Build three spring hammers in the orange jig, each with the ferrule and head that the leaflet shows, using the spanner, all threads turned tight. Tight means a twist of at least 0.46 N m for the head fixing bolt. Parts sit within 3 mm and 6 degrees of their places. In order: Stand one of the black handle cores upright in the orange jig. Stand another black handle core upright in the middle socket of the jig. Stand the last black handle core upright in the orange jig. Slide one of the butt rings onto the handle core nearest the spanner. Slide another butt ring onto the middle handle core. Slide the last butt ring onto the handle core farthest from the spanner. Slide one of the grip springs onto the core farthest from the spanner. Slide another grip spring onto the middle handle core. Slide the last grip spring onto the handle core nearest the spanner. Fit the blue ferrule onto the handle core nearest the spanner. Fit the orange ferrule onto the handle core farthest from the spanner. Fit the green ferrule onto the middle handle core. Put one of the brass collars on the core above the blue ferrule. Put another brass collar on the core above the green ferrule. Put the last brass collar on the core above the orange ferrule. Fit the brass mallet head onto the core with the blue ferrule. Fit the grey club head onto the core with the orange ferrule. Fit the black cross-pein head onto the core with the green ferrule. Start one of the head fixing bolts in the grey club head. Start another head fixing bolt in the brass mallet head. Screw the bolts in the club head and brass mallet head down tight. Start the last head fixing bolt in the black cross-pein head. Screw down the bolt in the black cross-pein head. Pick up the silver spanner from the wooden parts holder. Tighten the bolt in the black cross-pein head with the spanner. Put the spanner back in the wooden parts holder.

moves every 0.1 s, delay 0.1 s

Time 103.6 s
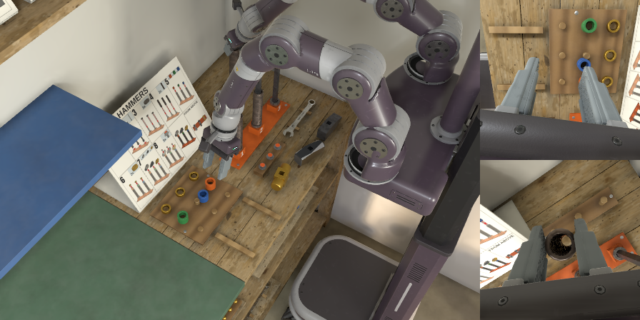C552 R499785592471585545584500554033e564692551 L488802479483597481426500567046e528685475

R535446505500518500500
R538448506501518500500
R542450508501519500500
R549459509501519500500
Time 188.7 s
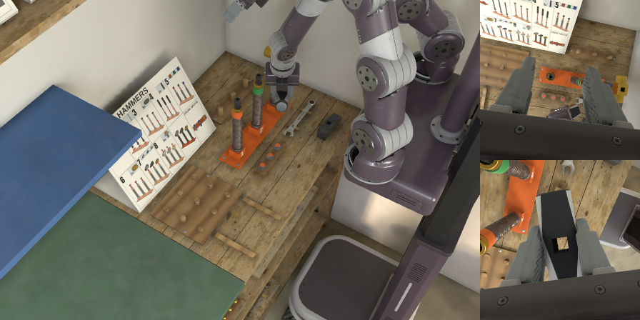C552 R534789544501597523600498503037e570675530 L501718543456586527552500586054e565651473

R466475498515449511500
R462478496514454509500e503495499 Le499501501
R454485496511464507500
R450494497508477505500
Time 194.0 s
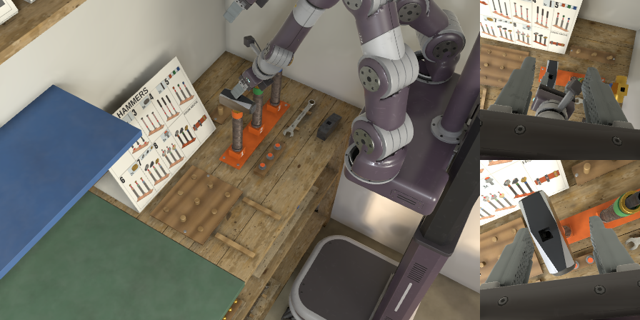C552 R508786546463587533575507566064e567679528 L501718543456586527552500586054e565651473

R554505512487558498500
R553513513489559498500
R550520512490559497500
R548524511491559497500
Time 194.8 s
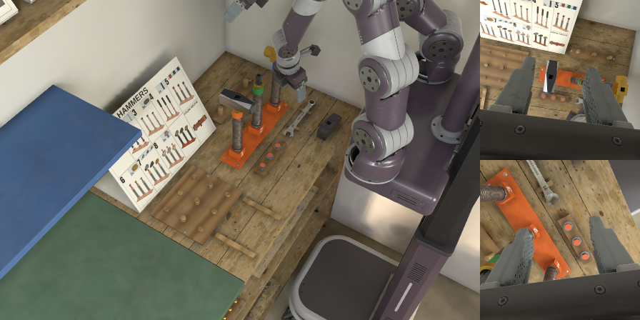C552 R547801555521597514552501415064e566682540 L501718543456586527552500586054e565651473

R535530507494557494500
R534530507494557494500
R532531508494557494500
R531532509494557493500
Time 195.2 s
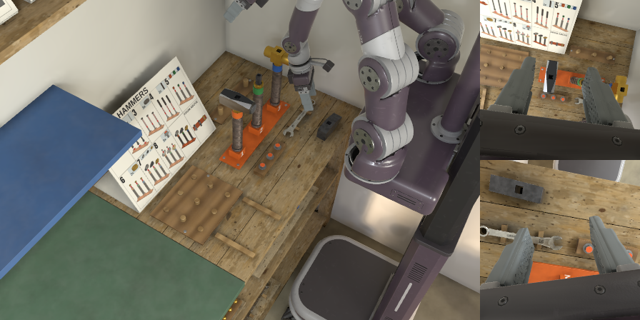C552 R562815558528594482469491405064e565693557 L501718544456586527552500586054e565651473

R529532509494556492500
R528532510493557492500e525536554 Le499502501
R526531511493556492500
R525532511493555491500
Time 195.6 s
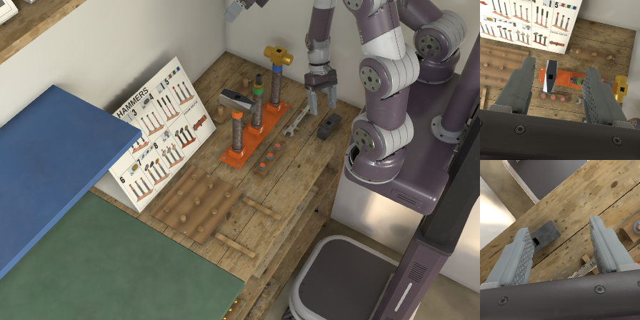C552 R574829563511588454408492462064e574708580 L501718544456586527552500586054e565651473

R518530509494543493500
R512526506496529496500
R506516503498515498500
R502505500
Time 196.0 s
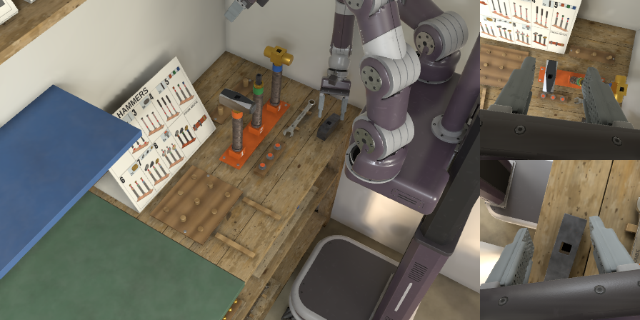C552 R581842567490583446402500519064e589723595 L501718544456586527552500586054e565651473

R500499499501500500500
hold
hold
hold
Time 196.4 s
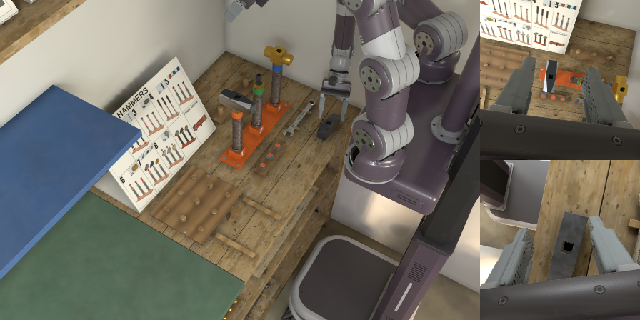C552 R581842567489584446402500520064e590725596 L501718544456586527552500586054e565651473

hold
R499499498
hold
hold
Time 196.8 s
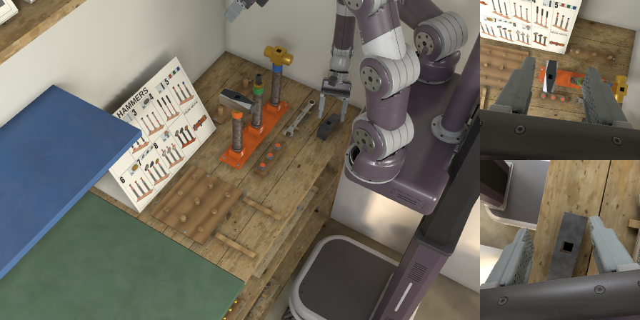C552 R581842567489584446402500520064e590725595 L501718544456586527552500586054e565651473

R500499499
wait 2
R501510502
R501520504501501500500
R501523504
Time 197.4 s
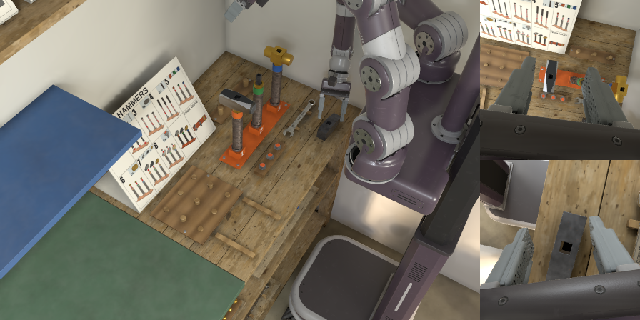C552 R581844567489584446402500520064e590727596 L501718544456586527552500586054e565651473

R500520502
R500517500500501500500
R501514499
R501509499
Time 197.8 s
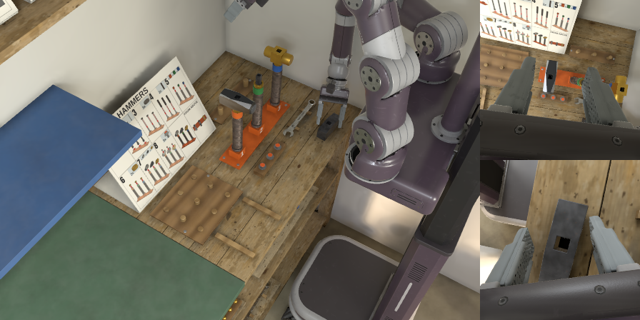C552 R581853569489584447402500521064e591736595 L501718544456586527552500586054e565651473

hold
hold
R500499499501500500460
R500499499501500500460
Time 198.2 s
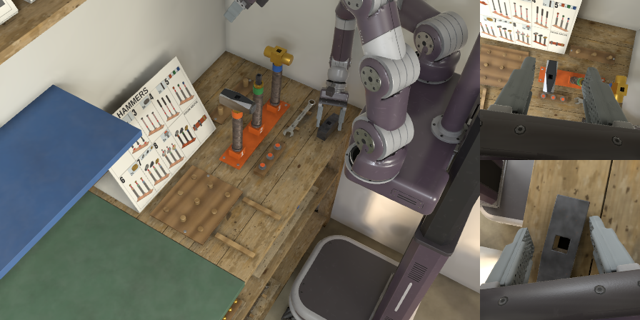C552 R581855569488584447402500521064e592738595 L501718544456586527552500586054e565651473

R500499499500500500460
R500499499500500500467
hold
hold
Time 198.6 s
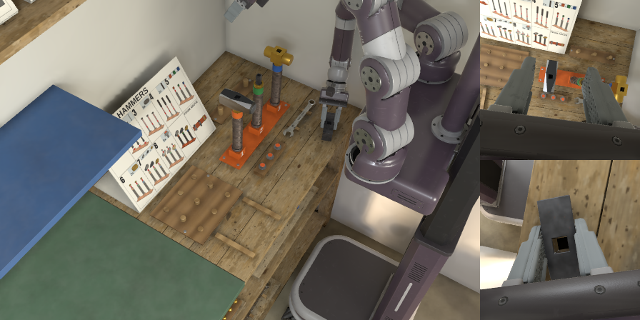C552 R581855569488584447402500521034e591738595 L501718544456586527552500586054e565651473

R500489499500499500500
R499479499500495501500
R494468497502480503500
R489459496504463504500
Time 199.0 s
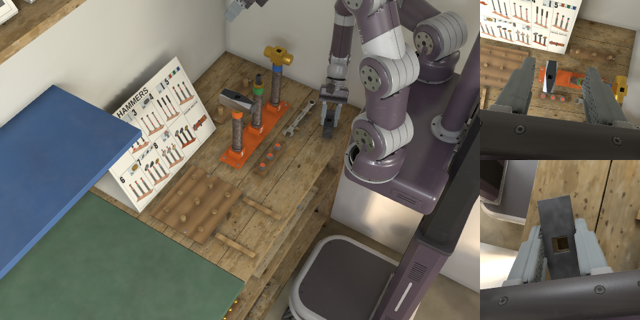C552 R581850569491584447401499515034e591734595 L501718544456586526552500586054e565651473

R484455495506451506500
R482456495507445507500
R483457495507444507500
R483457496506443507500
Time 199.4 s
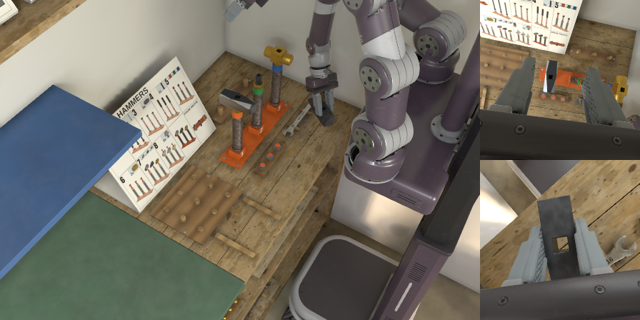C552 R574833567519590460416494445034e576716584 L501718544456586526552500586054e565651473

R482456497506442506500
R481455498506441506500
R479455498506441506500
R477456498506443505500
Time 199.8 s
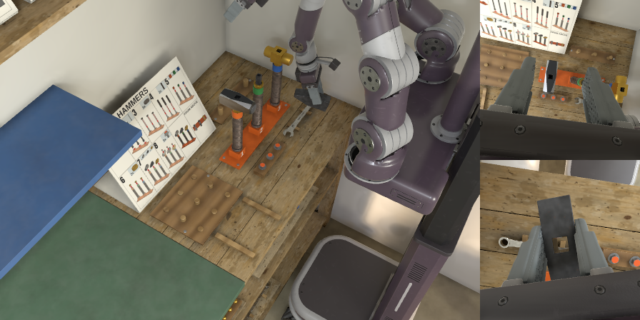C552 R567816566532595493487497401034e567697564 L501718544456586526552500586054e565651473

R475456499506443504500
R473456500506442503500
R470457500507441503500
R468459500507443502500
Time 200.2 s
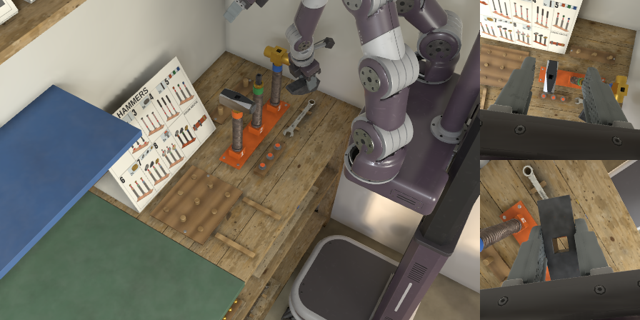C552 R556798567518595526566508425034e569681547 L501718544456586527552500586054e565651473

R465461500507443501500
R462465500508444501500
R458471501509444500500
R455477502510443499500
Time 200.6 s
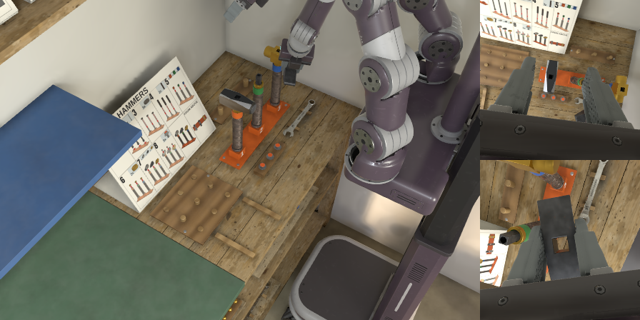C552 R540784567488591540599513500034e576670539 L501718544456586527552500586054e565651473

R453487504511444499500e499502509
R454496504511446499500e494509514
R467506503509458499500e490515514
R479511502507471499500e492518511 Le499501501
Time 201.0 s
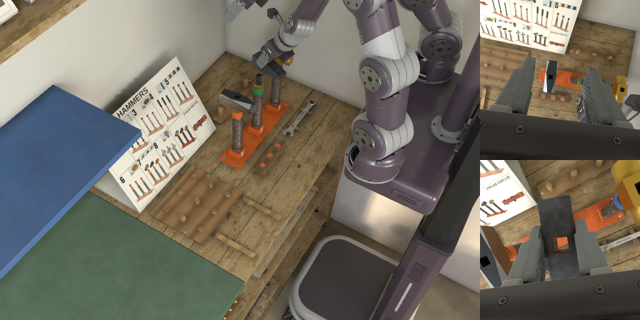C552 R520781570460585533568504573034e576670542 L501718544456586527552500586054e565651473

R491507500503485500500
hold
hold
R502497499
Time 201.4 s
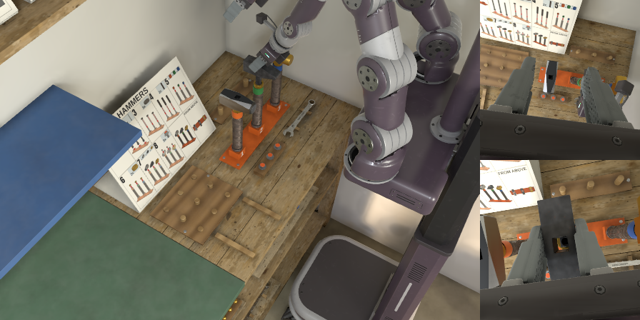C552 R516784570454584528553500585034e575675545 L501718544456586527552500586054e565651473

hold
R501500501
R501503501
R502504500
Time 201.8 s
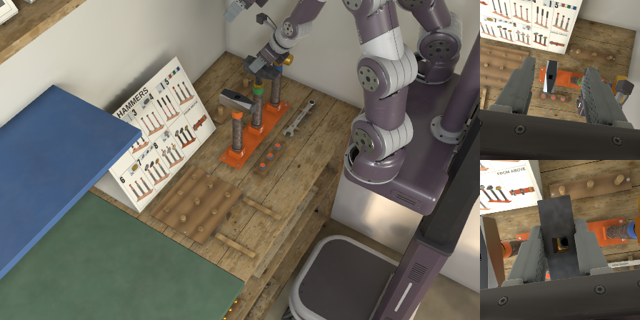C552 R516785570454584528553500585034e574675545 L500718544456586527552500586054e565651473

R502503500
R502503500
R502504499
hold
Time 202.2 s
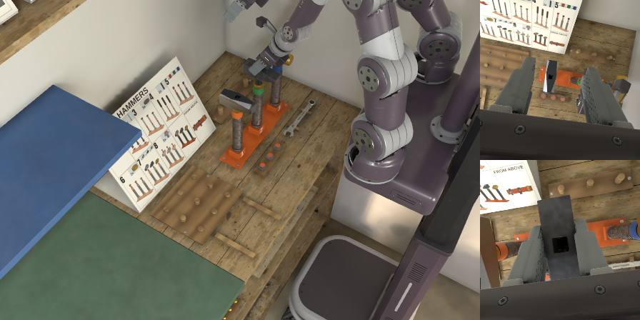C552 R516789571454584528553501585034e573678546 L501718544456586527552500586054e565651473

R502498499501500500500
R502496499
hold
hold
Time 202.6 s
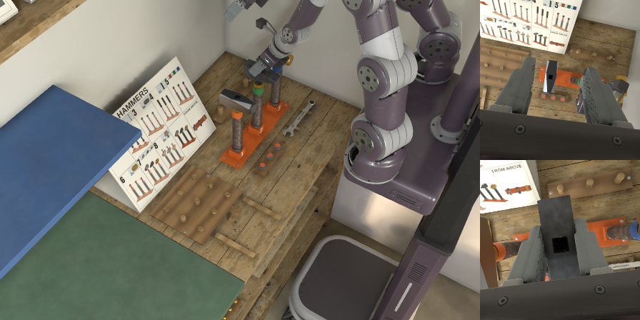C552 R516789571454584529553500585034e572679546 L501718544456586527552500586054e565651473

hold
hold
hold
R503497499
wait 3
R502503499
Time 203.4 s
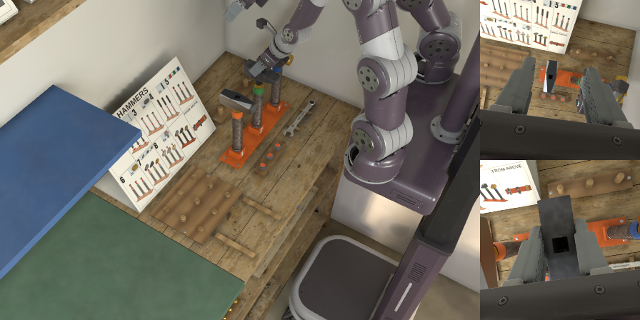C552 R516789571454584529553500585034e572679546 L501718544456586527552500586054e565651473

R502510499500499500500
R502514499
R502513499
R503507499
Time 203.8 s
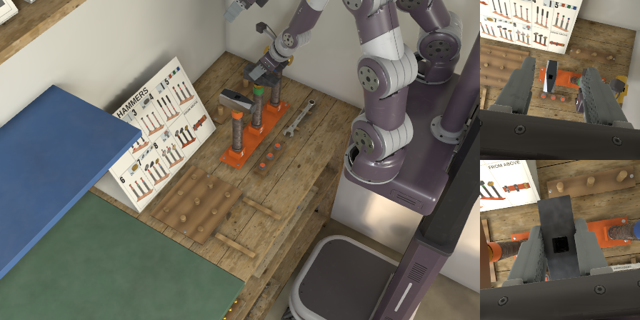C552 R516794571454584529552500585034e571683547 L501718544456586527552500586054e565651473

hold
hold
hold
R502501499
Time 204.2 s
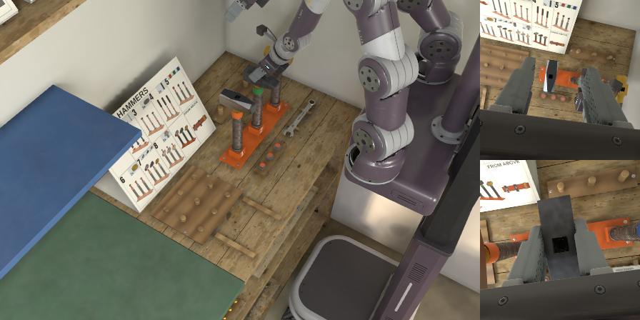C552 R516795571453583529552500585034e570684547 L501718543456586527552500586054e565651473

R502502500500500499520
hold
hold
R502499499
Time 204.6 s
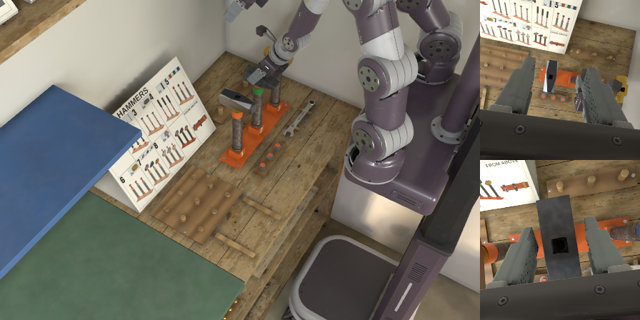C552 R516796571453584529552500585054e570685547 L501718544456586527552500586054e565651473

hold
hold
hold
R501492499
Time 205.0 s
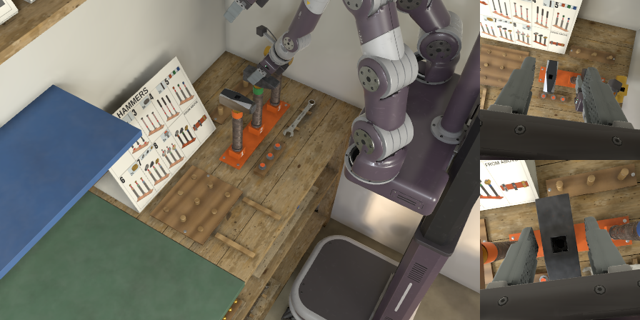C552 R516796571454584529552500585054e570684547 L501718544456586527552500586054e565651473

R501484498
R505476490
R512472480
R519475468
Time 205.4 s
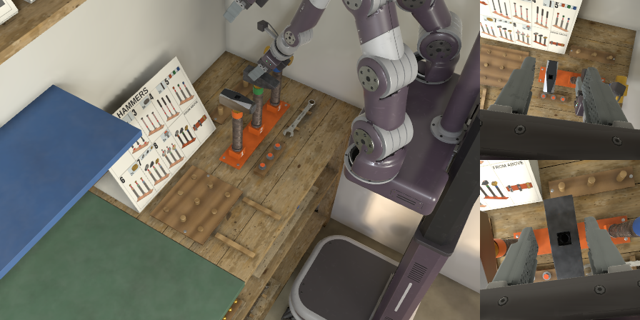C552 R517789568453584529552500585054e572679545 L501718544456586527552500586054e565651473

R524480459
R524486461
R520491469
R511496483
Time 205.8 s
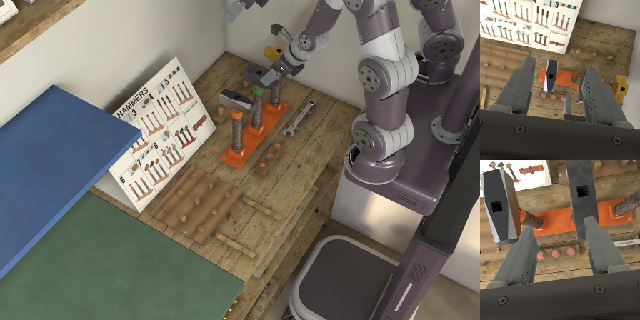C552 R526781553453583529552500585054e579670535 L501718543456586527552500586054e565651473

hold
hold
hold
R502499499
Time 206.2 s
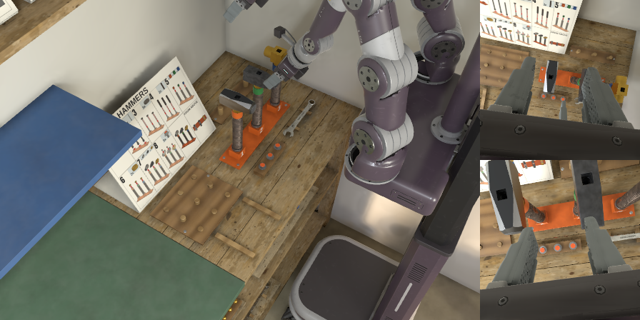C552 R528781550454584529552500585054e580668532 L500718544456586527552500586054e565651473

R502494499e498494500 L502493499e500496500
R502486499e498486501 L502485499e500488500
R501478499e501479500 L501478499e500482500
R500475500e503477500 L501475500e500481500
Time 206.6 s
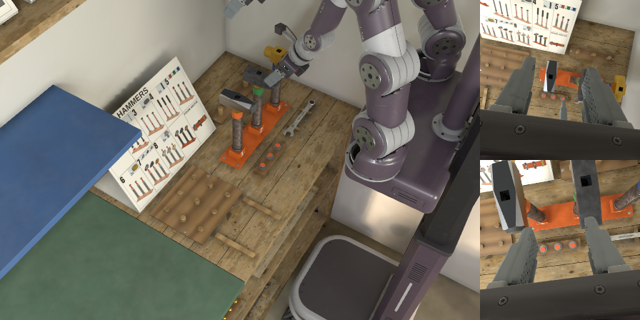C552 R528777550454584528552500585054e580665532 L501714543456586527552500586054e565649473

R500477500e502479500 L501477500e500481500
R501481500e499482500 L501481499e500481501
R501487499e495486500 L501488499e499482501
R501495499
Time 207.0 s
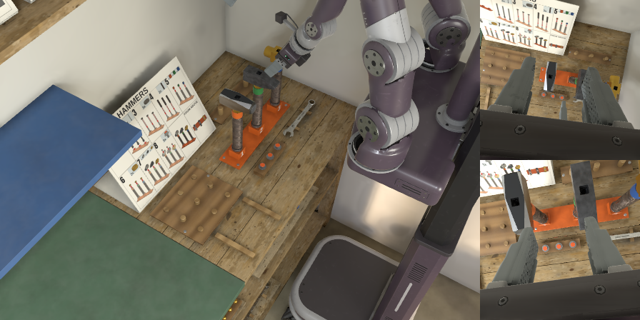C552 R528768550454584529552500585054e581656532 L501705544456586527552500586054e565641473

hold
hold
hold
hold
R504495504 L505508497501497499478
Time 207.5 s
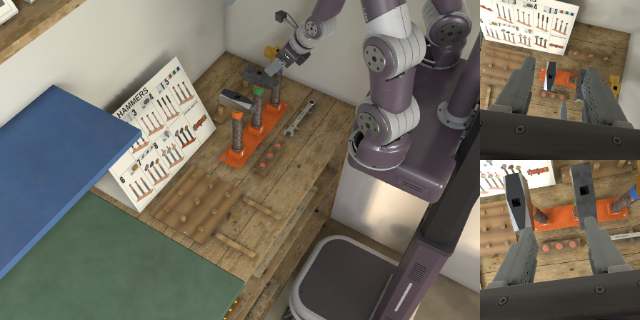C552 R528768550454584528552500585054e580655532 L501705544456586527552500586054e565638473

R507490509 L509520494503493496500
R512482518 L514537491505488493500
R516476525 L519550488506483491500
R519473529 L522557487506480489500
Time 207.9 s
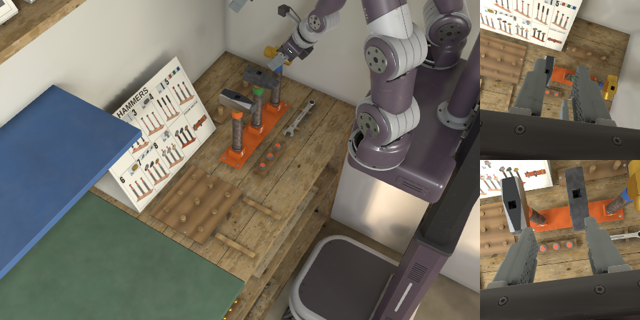C552 R530764554454584528552500585054e584652535 L503714541458587526543494590032e565639473

R519474529 L523559487507478488500
R514481522 L523558488506478489500
R509488513 L523558489506477489500
R504494506 L523558490506477489500
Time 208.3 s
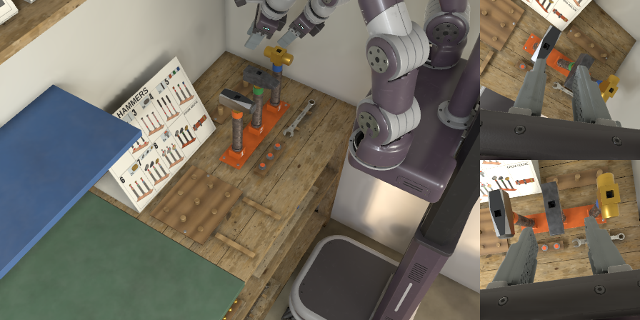C552 R537753565453584528552500585054e595644540 L513739536465591522511481598032e563643478

R502498501500500500500 L524560490505476489500
L524560491504476490500
R501499499 L524559493504475490500
L524558495504475491500
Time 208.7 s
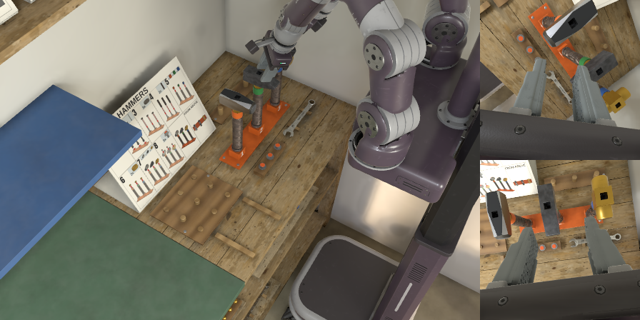C552 R538752567453584528552500585054e597643540 L522765532473595517474476593032e559654487

L523558496503475491500
L522560497503473491500
L520560499502472491500
L517560501501472492500
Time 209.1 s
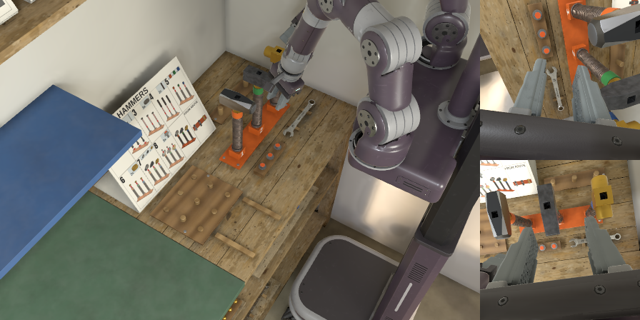C552 R539752567453584528552500585054e597643540 L532790530481597512438478575032e558672496

L513560503501473493500
L509560505501473493500
R501499499e499500500 L503561507501473494500e491559517
Re498500501 L493558509500473495500e488560513
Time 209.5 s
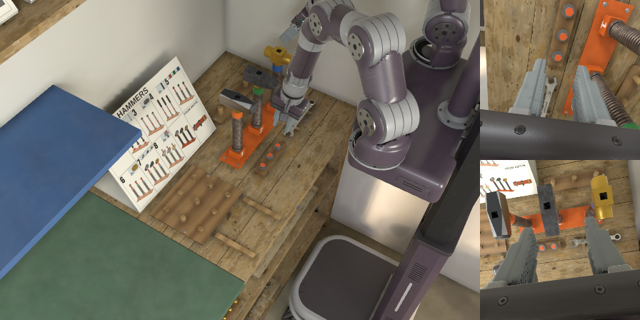C552 R538752567453584528552500585054e597643540 L538817531488599506411487544032e556695505

L485555510499474495500
L484546509500480496500
L487536506500487498500
L492520504501493500500
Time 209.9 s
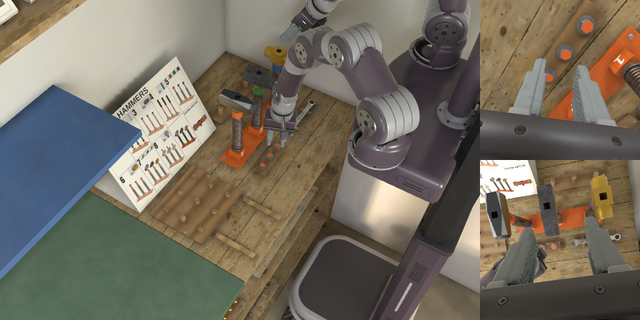C552 R538752567453584528552500585054e597643540 L533841535494600500401494510032e550720510

hold
hold
L500498500500500500500
hold
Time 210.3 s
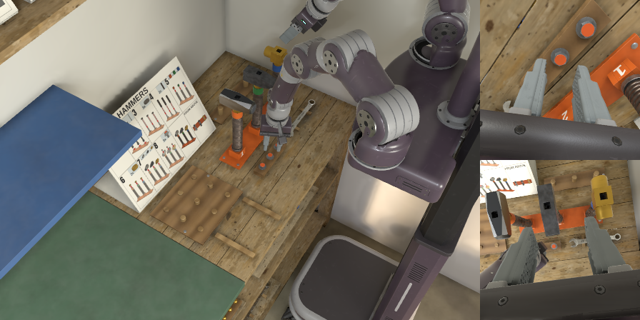C552 R539752567453584528552500585054e597643540 L531846536494600500400494504032e550726509

hold
hold
hold
hold
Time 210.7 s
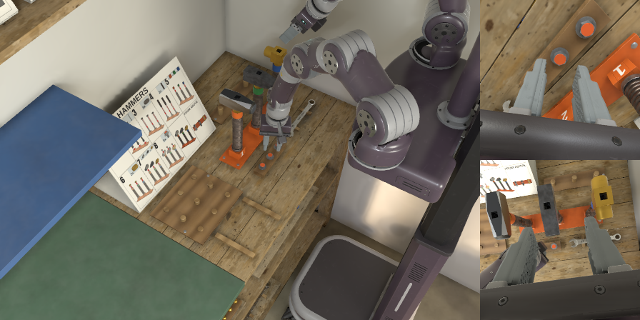C552 R538752567453584528552500585054e597643540 L531846536495600500400495504032e549726509

L500499500
hold
hold
hold
R500499498 L500508499501499500500
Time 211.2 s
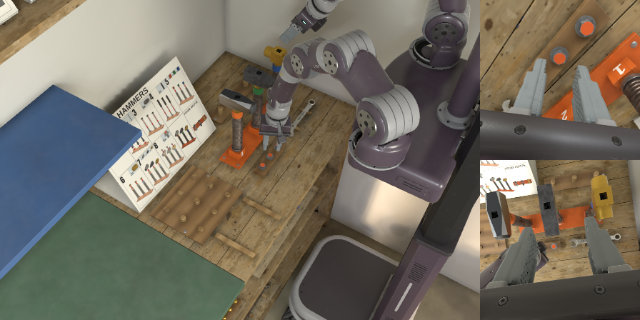C552 R538752567453584528552500585054e597643540 L531846537495600500400495504032e549726509

L500517499501498500500
L500519499
L499517500
L499515500
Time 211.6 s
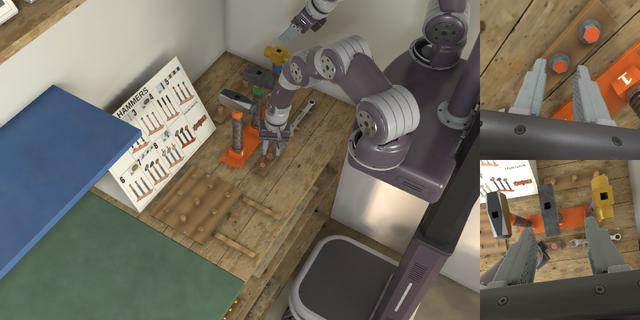C552 R538752567453584528552500585054e597643540 L531853537495600500400495502032e549732509

L500512499
L501506499
hold
hold
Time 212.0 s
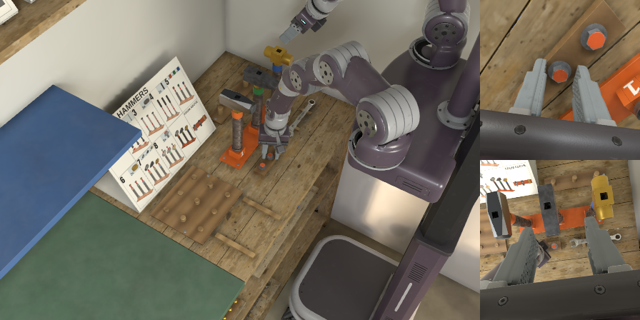C552 R538752567453584528552500585054e597643540 L531857537495600500400495502032e550738508

L500499499500499500496
hold
hold
L501499499500500500496
hold
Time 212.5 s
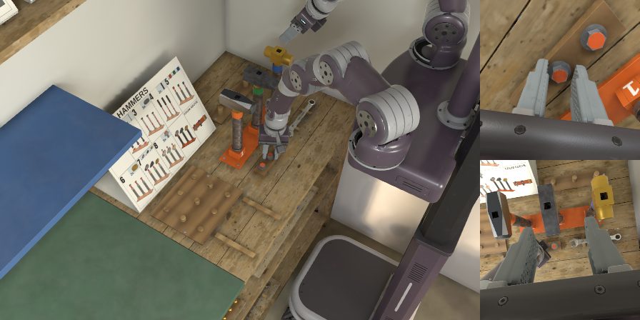C552 R538752567453584528552500585054e597643540 L530857537495600500400495501028e550738508

L500499499500500500496
hold
L500500500500500500496
L501500500
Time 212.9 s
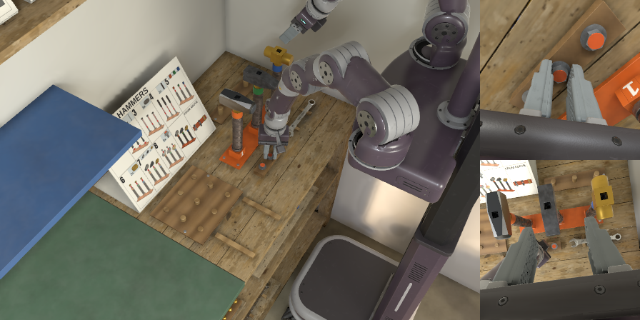C552 R538752567453584528552500585054e597643540 L530857537495600500400495501020e550738508

L501499499500500500496
hold
L500499500501500501496
hold
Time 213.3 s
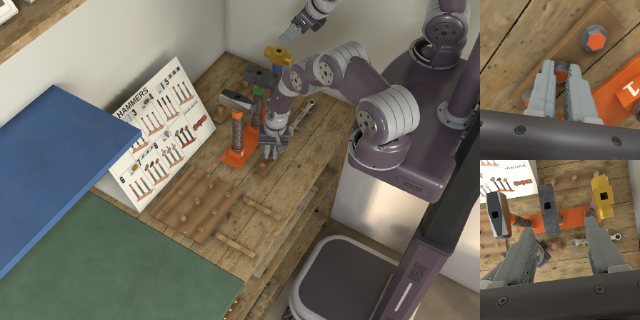C552 R538752567453584528552500585054e597643540 L531857536495600500400495501015e550738508

R501499499 L501499499500500500500
hold
hold
hold
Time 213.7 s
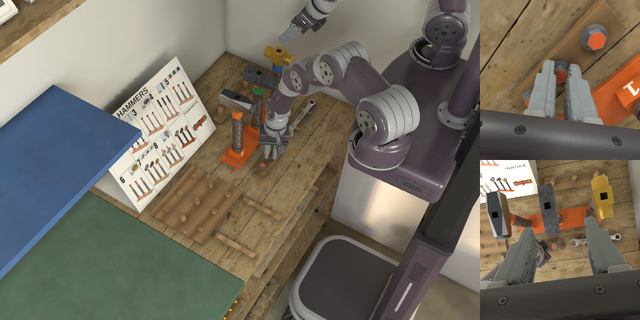C552 R538752567453584528552500585054e597643540 L531857537495600500400495501015e550738508

L500492500
L501483499500499500500
L503474494500493500500
L505467487501484500500
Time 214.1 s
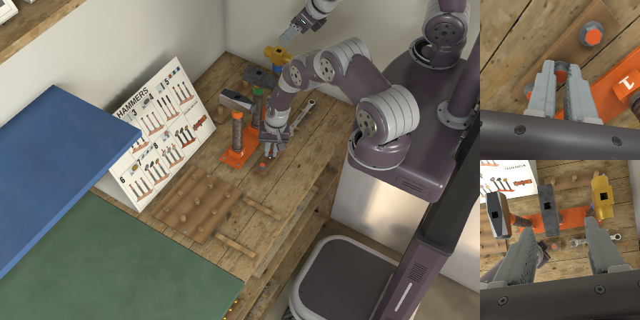C552 R538752567453584528552500585054e597643540 L531853536495600500400495499015e549735509

L506464478501471500500
L506462472501459499500
L504460471501452499500
L502458474502451499500
